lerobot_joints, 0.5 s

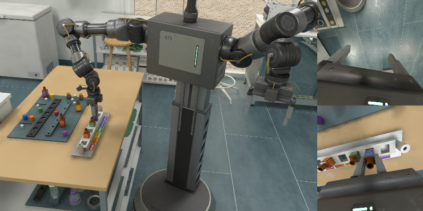R joints 75 79 -123 132 -54 -32 22, 237 -435 88, 0 0 -100, -93 -37 0, 27. L joints -21 137 25 110 -69 39 137, 436 437 481, 0 0 -100, 0 100 0, 110. Torso joints 852. Base. Camera 1307 474 990, -77 -37 -52, -46 89 4
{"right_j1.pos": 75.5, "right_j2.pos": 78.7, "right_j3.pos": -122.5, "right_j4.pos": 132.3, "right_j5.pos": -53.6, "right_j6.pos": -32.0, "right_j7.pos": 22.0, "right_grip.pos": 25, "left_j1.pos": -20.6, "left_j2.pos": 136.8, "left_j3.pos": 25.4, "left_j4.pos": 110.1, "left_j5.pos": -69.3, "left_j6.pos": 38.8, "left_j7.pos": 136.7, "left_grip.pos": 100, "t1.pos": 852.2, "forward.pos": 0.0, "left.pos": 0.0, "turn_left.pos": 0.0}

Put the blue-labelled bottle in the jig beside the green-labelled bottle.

{"right_j1.pos": 73.4, "right_j2.pos": 77.7, "right_j3.pos": -122.8, "right_j4.pos": 130.3, "right_j5.pos": -50.7, "right_j6.pos": -32.5, "right_j7.pos": 19.6, "right_grip.pos": 17, "left_j1.pos": -20.6, "left_j2.pos": 136.8, "left_j3.pos": 25.4, "left_j4.pos": 110.1, "left_j5.pos": -69.3, "left_j6.pos": 38.8, "left_j7.pos": 136.7, "left_grip.pos": 100, "t1.pos": 852.2, "forward.pos": 0.0, "left.pos": 0.0, "turn_left.pos": 0.0}
